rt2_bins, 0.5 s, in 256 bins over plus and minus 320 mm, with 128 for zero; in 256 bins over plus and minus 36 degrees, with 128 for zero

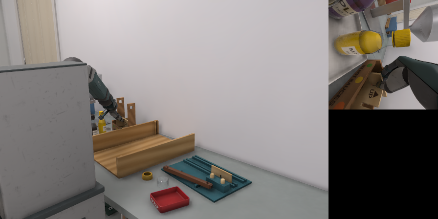R 498 -677 70, -15 -62 -77, 95 -30 6, 1, tips 15 38 124, 25 53 126, 7 54 125. Base. Camera -781 250 555, 68 -68 -26, -71 -70 0

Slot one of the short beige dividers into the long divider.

0 128 128 123 128 128 128 254 128 128 128 128 128 128 128 128 128 128 128 128
